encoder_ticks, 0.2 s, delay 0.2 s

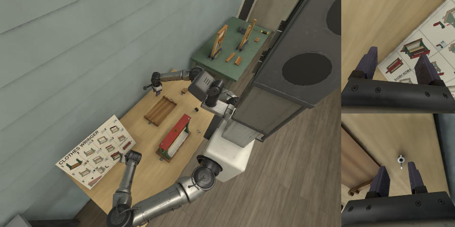R joints 79 33 -99 56 -89 72 -42, 659 -318 65, 0 0 -100, 91 -42 0, 38. L joints 90 60 -116 121 50 -63 12, 484 300 111, 42 6 -91, 80 45 40, 74. Torso joints 431. Base. Camera 120 449 1203, 24 -48 -85, -86 -51 4
2944,2425,917,2683,1036,2866,1574,38,3073,2731,731,3423,2612,1337,2186,74,431,0,0,2048

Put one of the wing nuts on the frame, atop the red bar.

2938,2420,916,2673,1035,2862,1586,38,3071,2730,730,3421,2610,1338,2186,74,431,0,0,2048
